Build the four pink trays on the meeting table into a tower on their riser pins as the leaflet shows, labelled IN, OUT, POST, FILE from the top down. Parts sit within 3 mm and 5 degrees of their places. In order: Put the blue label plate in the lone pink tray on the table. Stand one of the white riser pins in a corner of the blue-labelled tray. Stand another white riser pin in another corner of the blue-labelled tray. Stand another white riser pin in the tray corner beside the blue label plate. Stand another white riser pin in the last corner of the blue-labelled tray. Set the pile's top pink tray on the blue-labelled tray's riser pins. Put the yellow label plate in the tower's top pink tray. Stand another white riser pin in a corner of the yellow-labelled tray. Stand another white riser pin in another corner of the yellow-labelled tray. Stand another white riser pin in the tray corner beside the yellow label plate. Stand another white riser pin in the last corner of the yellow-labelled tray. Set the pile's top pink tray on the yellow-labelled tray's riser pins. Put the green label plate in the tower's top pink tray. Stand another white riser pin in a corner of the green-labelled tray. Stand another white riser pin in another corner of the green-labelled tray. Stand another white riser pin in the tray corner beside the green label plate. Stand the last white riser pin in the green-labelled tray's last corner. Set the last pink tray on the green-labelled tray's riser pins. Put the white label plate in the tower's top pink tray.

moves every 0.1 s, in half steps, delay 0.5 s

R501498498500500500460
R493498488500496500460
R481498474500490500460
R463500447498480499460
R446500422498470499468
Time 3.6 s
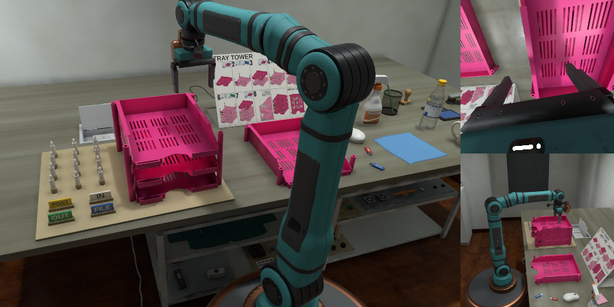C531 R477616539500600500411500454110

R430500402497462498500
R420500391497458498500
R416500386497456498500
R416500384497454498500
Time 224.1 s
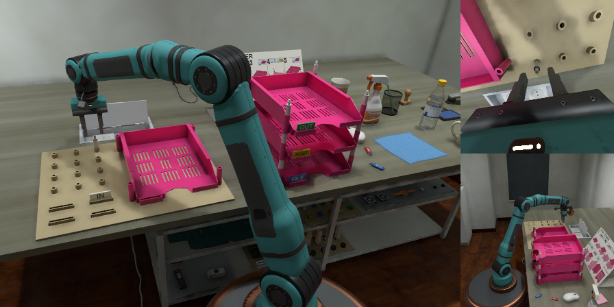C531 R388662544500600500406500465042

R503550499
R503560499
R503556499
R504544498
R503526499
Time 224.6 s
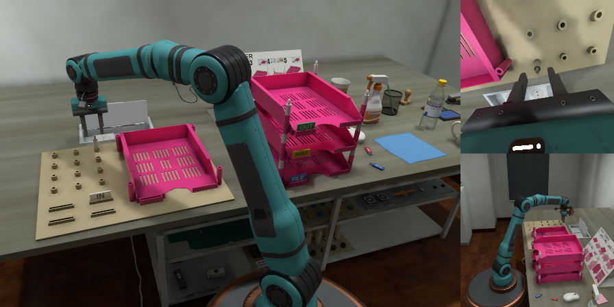C531 R388664544500600500406500465042

hold
hold
R501498498500500500460
R501498498500500500460
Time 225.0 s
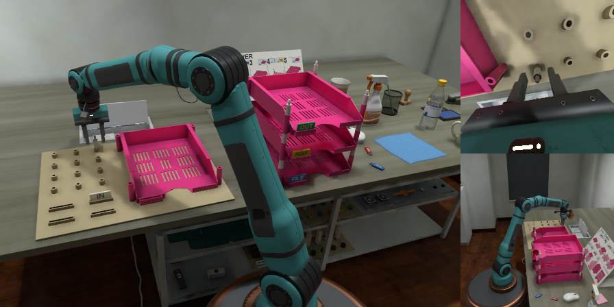C531 R388673544500600500406500465042

R501496498500500500460
R503496499500500500479
R503496499
hold
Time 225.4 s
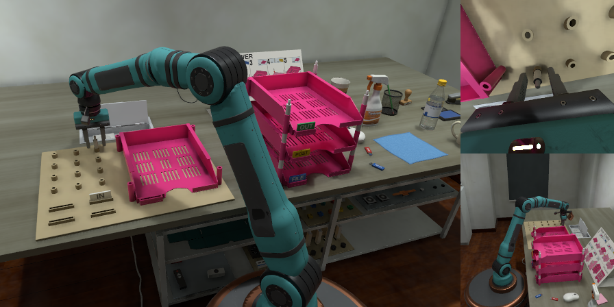C531 R389675544500600500406500465042

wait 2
R503478499
R504456500
R523424505
R547404509
R577396517
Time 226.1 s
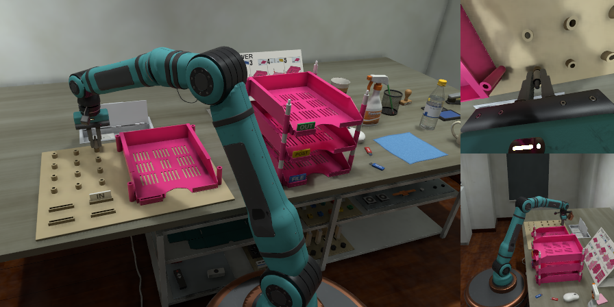C531 R389675544500600500406500465014

R599400521
R614412526
R625420528
R629426529
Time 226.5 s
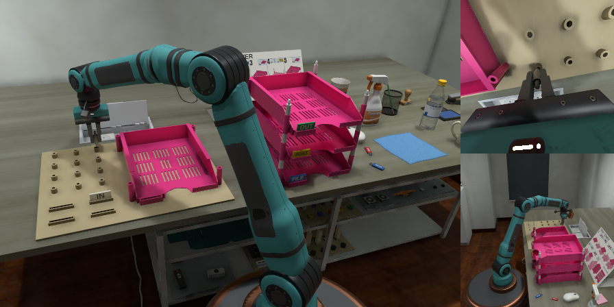C531 R391666544500600500406500465014

R634430529
R635436530
R635438530
R635440530
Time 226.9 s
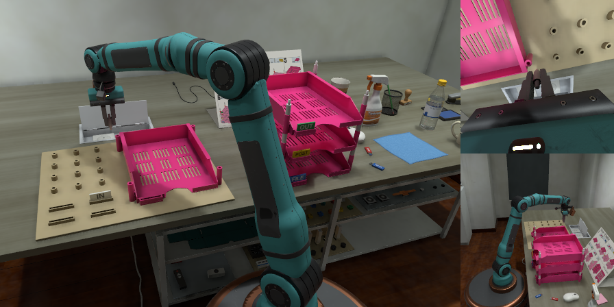C531 R407652548500600500406500465014

R635440530
R637440531
R637440531
R637440531
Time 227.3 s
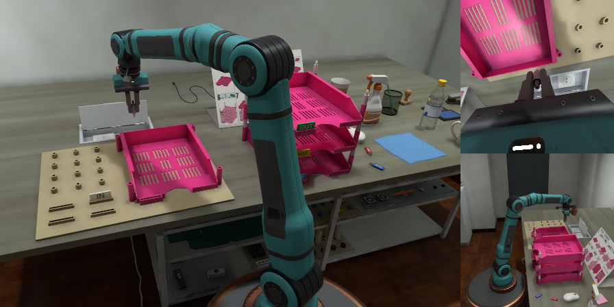C531 R428641553500600500406500465014

R635440530
R635440530
R635440530
R637440531
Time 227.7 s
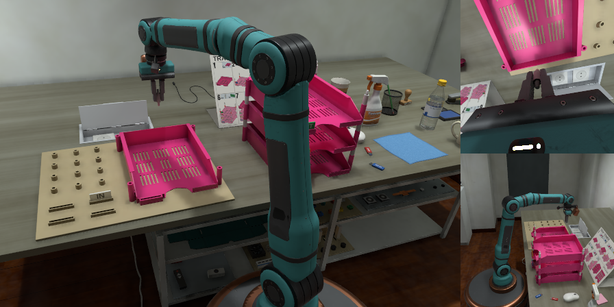C531 R450632559500600500406500465014

R637440531
R637442531
R635444530
R637446531
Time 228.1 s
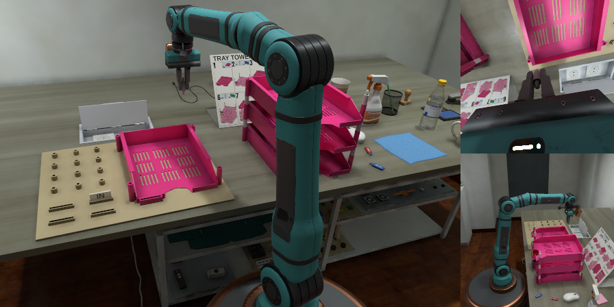C531 R471623564500600500406500465014

R637450531
R637460531
R631472530
R602494523
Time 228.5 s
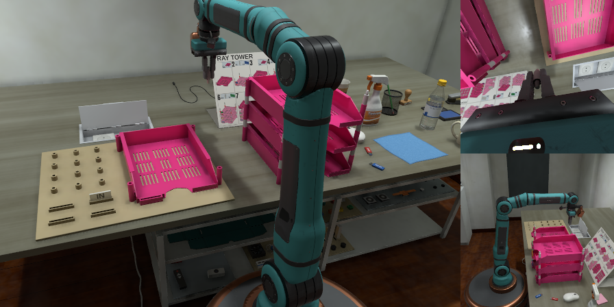C531 R492614569500600500406500465014

R568514516
R535520508
R515514503
hold
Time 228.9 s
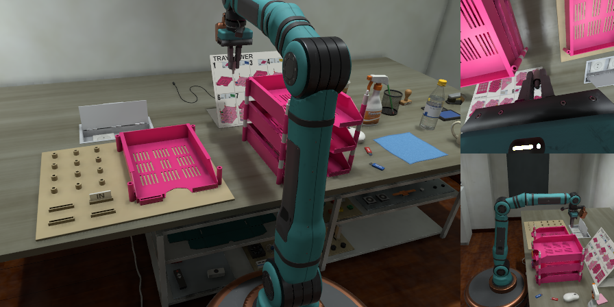C531 R514607574500600500406499465014

hold
hold
hold
hold
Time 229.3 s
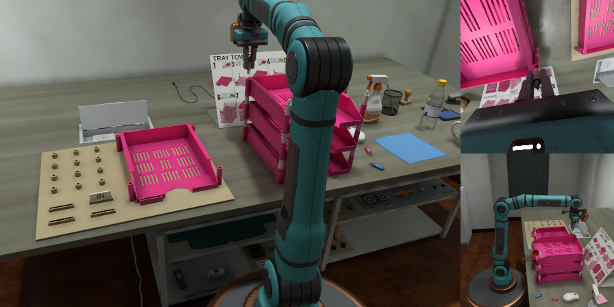C531 R523610577500600500406500465014

R498498496
hold
R498498496
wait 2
R499508497
R499518497
R499528497
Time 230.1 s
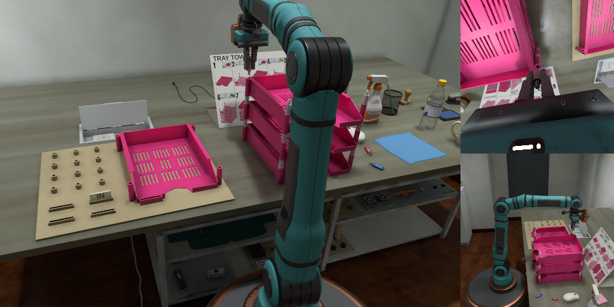C531 R523610576500600500406500465014

R499532497
R499532497
R499528497
R499520497
hold
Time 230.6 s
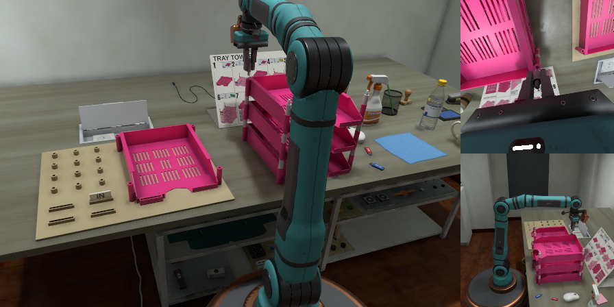C531 R523612576500600500406500465014

hold
hold
hold
R501498498500500500528
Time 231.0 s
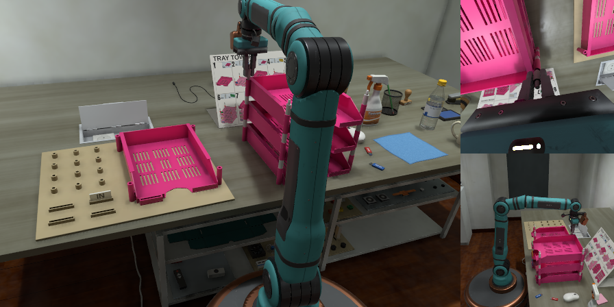C531 R522617576500600500406500465014

hold
hold
R499498497
R499494497
R499476497
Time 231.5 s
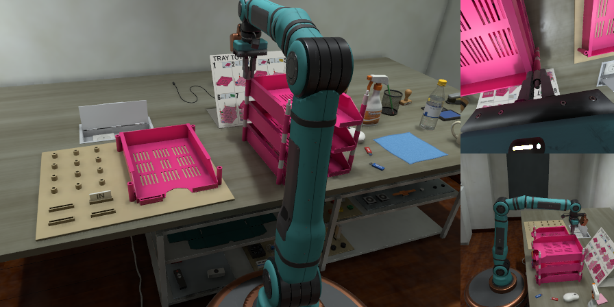C531 R522618576500600500406500465022

R499452497500500500508
R494418494
R484396487
R456404472
R425434454501500498500
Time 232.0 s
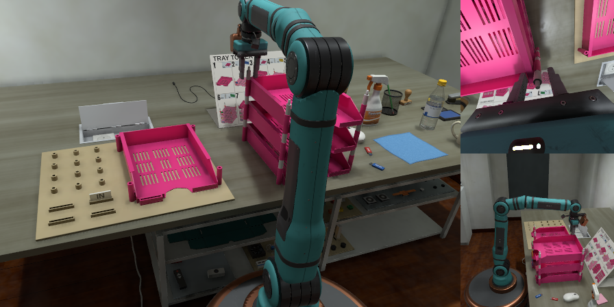C531 R523618576500600500406500465042

R400484438
R388522430
R386548429501500498500
R386560429
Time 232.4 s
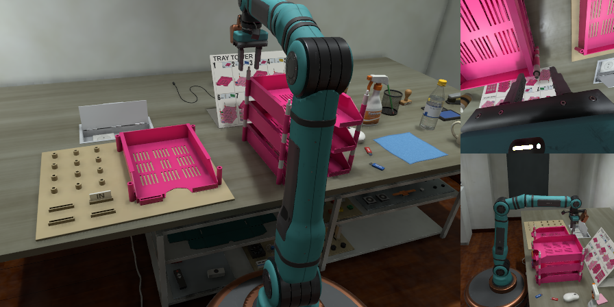C531 R521605576500600500406500465050

R386564429
R387566427500500500500
R386566429
R386568429500500500500
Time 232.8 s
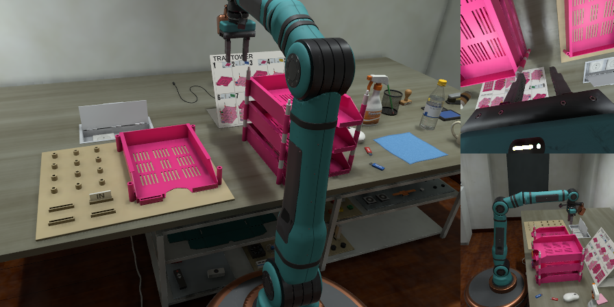C531 R506603567501600500406501465050

R387568432500500500500
R388568430
R388568430500500500500
R386568429
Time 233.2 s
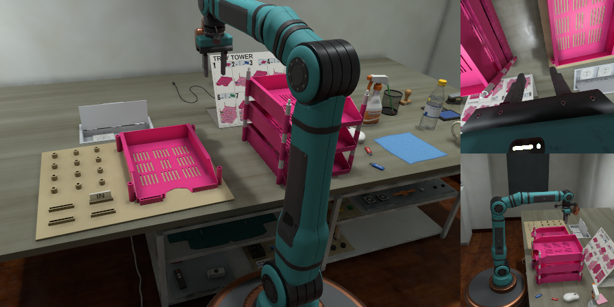C531 R488613555503600501406503465050

R386568429501500498500
R387568432
R390570431
R390572431500500500500
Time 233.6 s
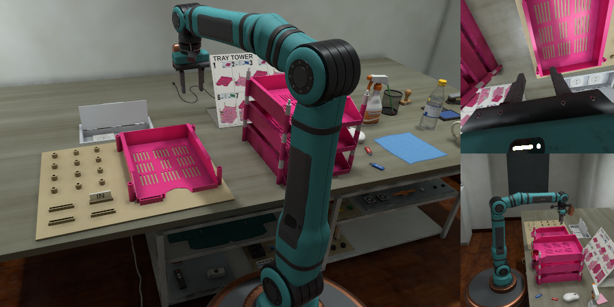C531 R470624545503600501407504465050

R391576432
R393578433500500500500
R401584439500500500500
R412586445
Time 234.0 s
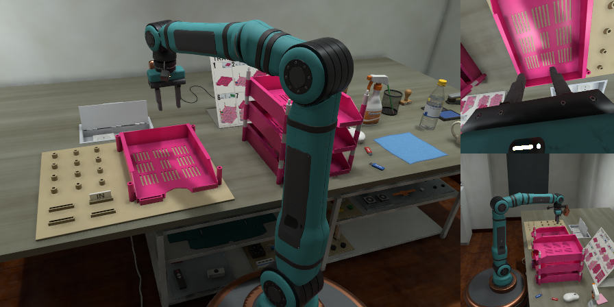C531 R450636532505600502407505465050

R434578458500500500500
R458566473
R483542486
hold
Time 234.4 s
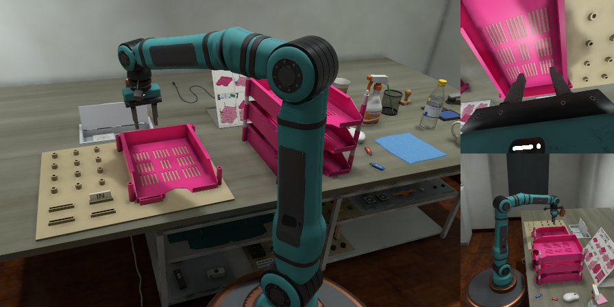C531 R435647523506600502407506465050

hold
hold
hold
hold
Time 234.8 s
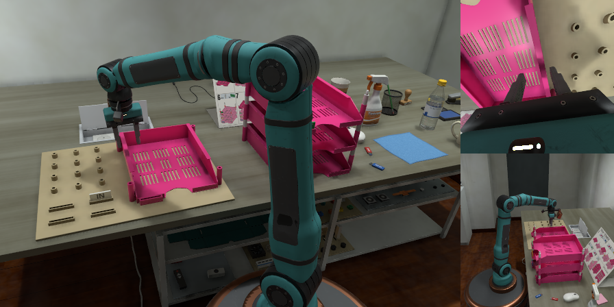C531 R424659516506600502407507464050

hold
R504498500
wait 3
R502496501
hold
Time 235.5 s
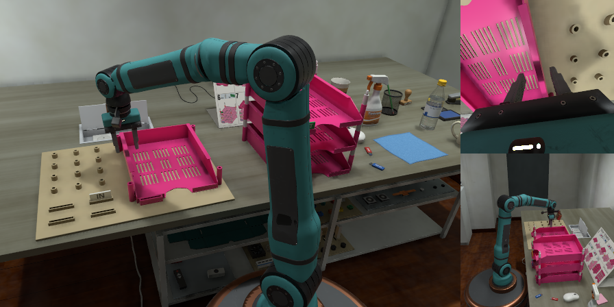C531 R424661516506600502407506465050

hold
R503516499
R503538499
R503562499
R503576499
R502570501
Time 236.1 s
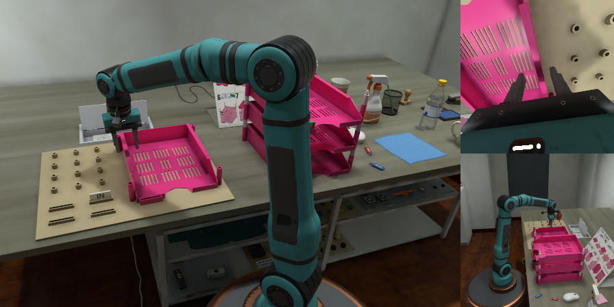C531 R424661517506600502407506465050

R503554499
R503532499
hold
hold
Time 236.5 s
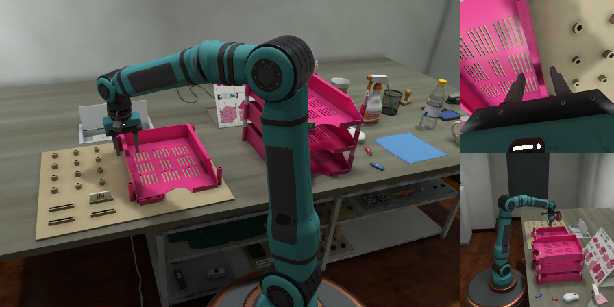C531 R424667517506600502407506465050

R501498498500500500460
R501496498500500500460
R501496498500500500462
hold
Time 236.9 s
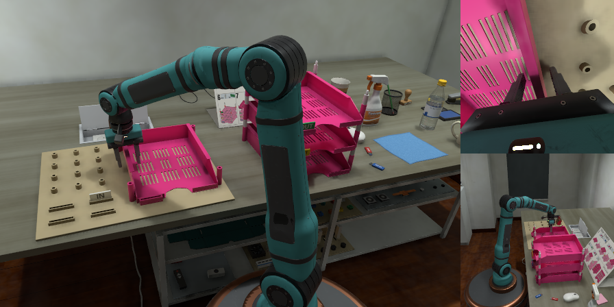C531 R424676517506600502407506465050

hold
hold
R503480499
R504460500
